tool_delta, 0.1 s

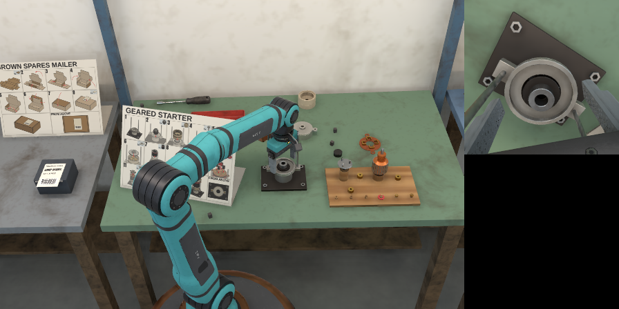R 88 1306 1346, 0 100 0, -73 0 -68, 90. Base. Camera 1391, -5 68 73, 100 7 0

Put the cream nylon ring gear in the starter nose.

R500500459500500500500
